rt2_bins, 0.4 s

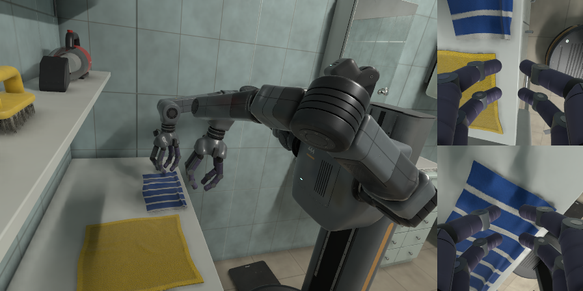R 549 -467 921, 4 0 -100, -84 -54 -3, 23, tips 22 -21 176, 22 21 176, -22 22 176, -22 -21 176. L 463 -178 1000, 20 -2 -98, -98 1 -20, 23, tips 22 21 176, 22 -21 176, -22 -21 176, -22 21 176. Camera 690 588 1445, -32 -88 -35, -95 30 11

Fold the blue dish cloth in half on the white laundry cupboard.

0 105 124 128 129 128 73 215 128 128 128 128 128 128 128 128 128 128 128 128 142 86 96 131 145 124 216 128 128 128 128 128 128 128 128 128 128 128 128
